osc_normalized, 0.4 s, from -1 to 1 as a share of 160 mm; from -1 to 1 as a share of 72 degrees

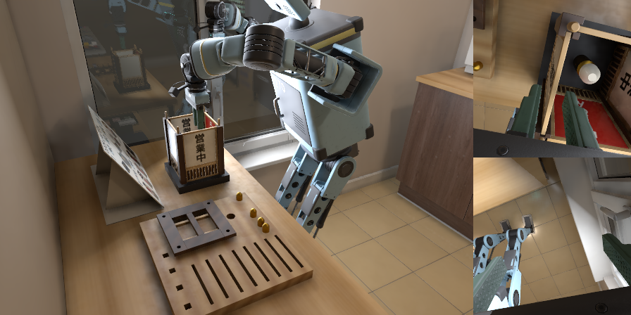R 259 -399 346, 0 0 -100, 0 -100 0, 110. L 456 67 252, 1 0 -100, 12 -99 0, 26. Base. Camera 673 1187 757, -26 -83 -49, -95 31 -1

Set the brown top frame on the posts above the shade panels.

[0.000, 0.000, 0.000, 0.000, 0.000, 0.000, -1.00, 0.147, 0.453, -0.011, 0.004, 0.001, -0.312, 0.53, 0.000, 0.000, 0.000]
